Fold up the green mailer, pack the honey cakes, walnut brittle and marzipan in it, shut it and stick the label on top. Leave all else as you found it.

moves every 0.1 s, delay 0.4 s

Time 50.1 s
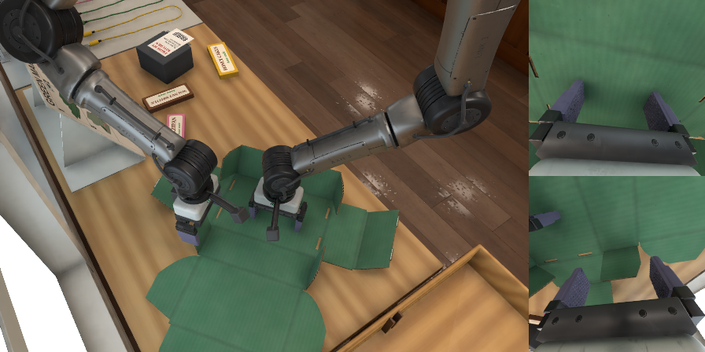C553 R469698368501600500467500406094e411606403 L510714379500600500405500532093e578622383

hold
R500500506
R501499511
R501493513502500500500
R502487512504500499500
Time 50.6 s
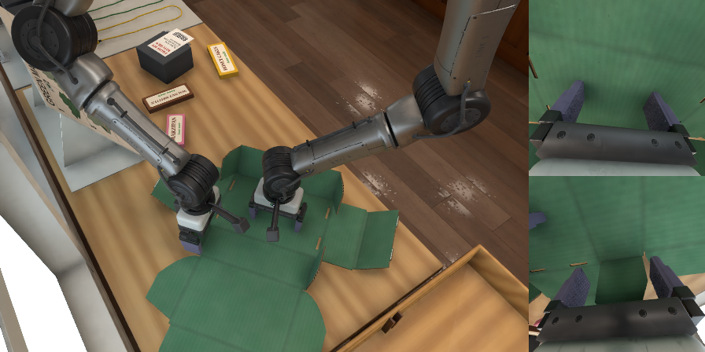C553 R470707368501600500467500405094e416608402 L510714379500600500405500532093e578622383

R504483515505500498500
R505482520506500498500
R506483524507499498500
R509485528509499498500
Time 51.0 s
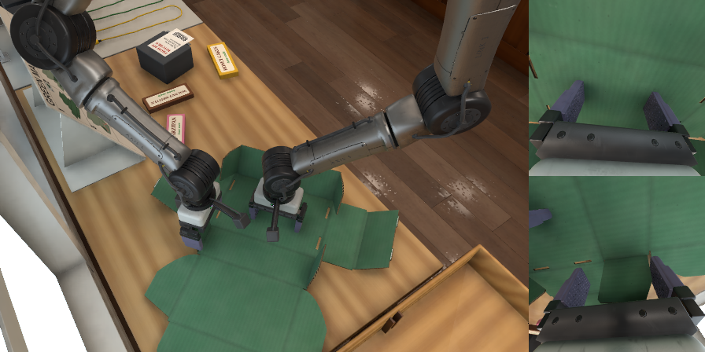C553 R470705370500600500467500406094e415608404 L510714379500600500405500532093e578622383

R509489531509500497500
R509493533509500497500
R509498534509500498500
R509503533508500498500
